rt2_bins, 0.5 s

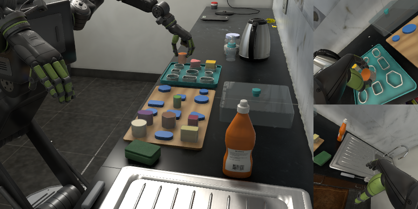R 451 -329 291, 0 0 -100, 100 0 0, 96, tips 15 -12 123, 21 106 124, 4 106 125, -13 107 122, -28 104 102. L 344 571 110, 0 0 -100, -96 -27 0, 34, tips 15 -23 124, 24 -71 125, 7 -73 125, -10 -42 56, -22 -41 51. Base. Camera 1033 -844 602, -46 78 -43, 87 50 -1

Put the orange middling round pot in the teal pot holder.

0 127 128 128 128 128 128 0 128 128 128 128 128 128 128 128 128 128 128 128 128 128 128 86 186 112 129 128 128 203 128 128 128 128 128 128 128 128 128 128 128 128 128 128 128 128 128 128
